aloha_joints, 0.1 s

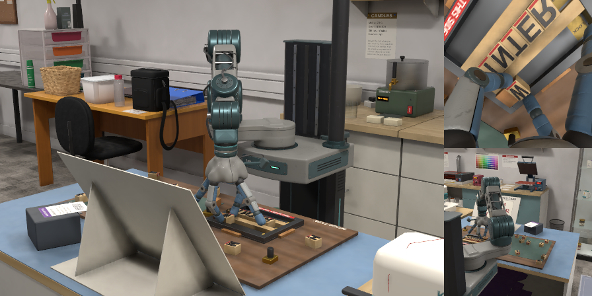R joints 39 -82 41 88 -1 52 44, 511 197 46, -1 0 -100, 100 -2 -1, 30, tips 0 -24 158, 116 0 145, 0 24 157, -119 0 143. Torso joints 571. Base. Camera 1594 1189 585, -71 -66 -24, -68 73 -1
[0.684, -1.428, 0.707, 1.541, -0.015, 0.902, 0.774, 0.18, 0.000, -0.024, 0.158, 0.116, 0.000, 0.145, 0.000, 0.024, 0.157, -0.119, 0.000, 0.143, 0.571, 0.000, 0.000, 0.000]

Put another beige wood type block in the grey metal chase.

[0.683, -1.426, 0.709, 1.541, -0.015, 0.901, 0.774, 0.21, 0.000, -0.027, 0.158, 0.116, 0.000, 0.145, 0.000, 0.027, 0.157, -0.119, 0.000, 0.142, 0.571, 0.000, 0.000, 0.000]
